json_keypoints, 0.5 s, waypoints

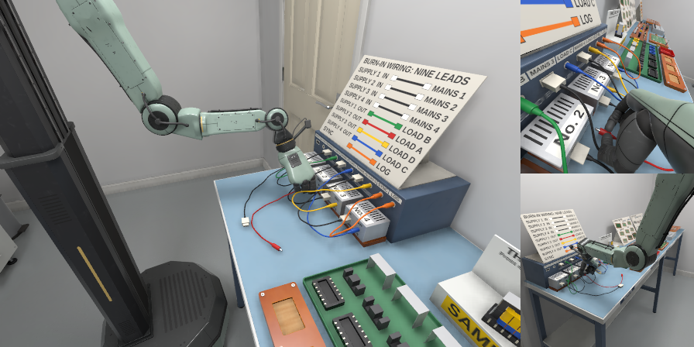R 606 -238 37, 32 17 -93, -12 -97 -22, 0, tips 22 43 129, 25 66 132, 9 54 75, -14 52 67. Base. Camera 188 -832 547, 32 78 -53, 91 -40 -4
{"arm": {"points": [566.7, -258.9, 149.1, 606.7, -228.8, 39.6, 604.3, -248.2, 35.2], "thumb": [22.1, 42.9, 129.0], "index": [24.5, 65.8, 131.8], "middle": [8.5, 53.9, 74.9], "ring": [-14.2, 51.7, 66.9]}, "base": [0.0, 0.0, 0.000]}

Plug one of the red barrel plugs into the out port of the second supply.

{"arm": {"points": [589.5, -262.6, 150.2, 620.1, -233.6, 37.4, 617.3, -253.0, 33.4], "thumb": [24.1, 55.9, 122.0], "index": [27.5, 51.8, 123.8], "middle": [8.5, 53.9, 75.9], "ring": [-13.9, 51.5, 66.8]}}
